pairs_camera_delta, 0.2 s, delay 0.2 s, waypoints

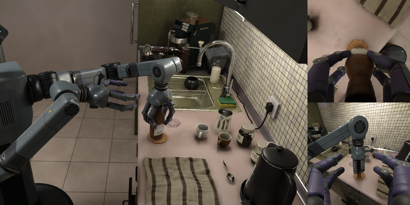R -102 -31 1155, 81 -1 58, 52 47 -72, 88, tips 22 -54 176, 22 53 176, -22 53 176, -22 -53 176. L 18 88 1326, -7 85 52, -83 24 -51, 41, tips 23 30 174, 22 -30 174, -22 -26 174, -22 29 174. Camera 853, 7 -85 -52

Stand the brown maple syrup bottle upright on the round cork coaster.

R: position x=+0 y=+0 z=+0 grip=+1 thumb thumb_x=+0 thumb_y=+0 thumb_z=+0 index index_x=+0 index_y=+1 index_z=+0 middle middle_x=+0 middle_y=+1 middle_z=+0 ring ring_x=+0 ring_y=-1 ring_z=+0 | L: position x=+0 y=+5 z=+3 rotation rx=+0.2 ry=+0.0 rz=+0.2 grip=-15 thumb thumb_x=-2 thumb_y=-14 thumb_z=-4 index index_x=+3 index_y=+24 index_z=-8 middle middle_x=+3 middle_y=+18 middle_z=-6 ring ring_x=+3 ring_y=-24 ring_z=-8
